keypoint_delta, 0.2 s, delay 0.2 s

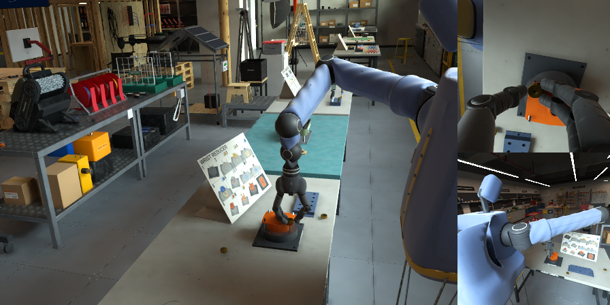R 196 769 1402, 0 100 0, -98 0 19, 21, tips 0 -23 176, 15 21 178, -15 21 178. Base. Camera 871, -2 33 94, 100 5 0

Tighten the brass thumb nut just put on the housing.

R499494499502500521495500480t500498500i500502500m500502500 B500500500
